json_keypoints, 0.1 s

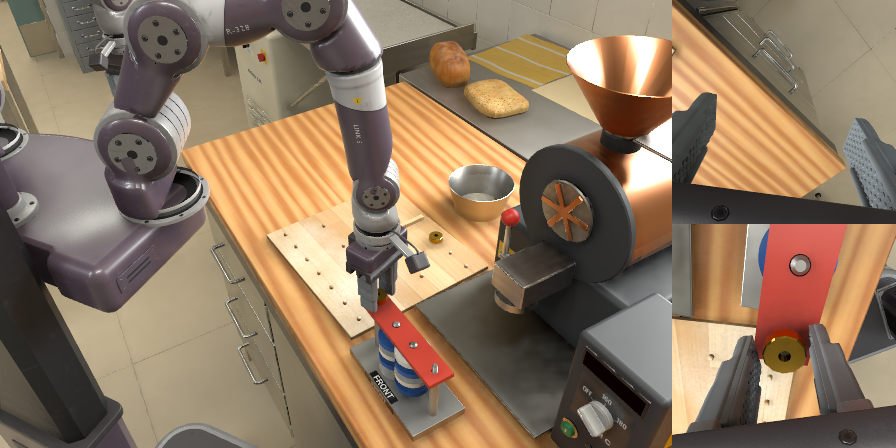R 190 -463 146, 0 1 -100, -97 26 0, 37. L 335 100 316, 0 0 -100, 0 100 0, 94. Base. Camera -425 -744 847, 68 38 -63, 44 -89 -7
{"right": {"points": [189.9, -464.3, 265.7, 217.6, -470.6, 145.6, 162.0, -455.9, 145.8]}, "left": {"points": [335.1, 99.5, 435.6, 335.0, 156.6, 315.7, 334.9, 42.6, 315.6]}, "base": [0.0, 0.0, 0.000]}

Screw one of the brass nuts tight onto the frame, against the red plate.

{"right": {"points": [189.8, -464.6, 265.6, 201.7, -466.6, 145.5, 177.4, -460.2, 145.6]}, "left": {"points": [334.9, 99.5, 435.7, 334.8, 156.6, 315.7, 334.8, 42.6, 315.7]}}
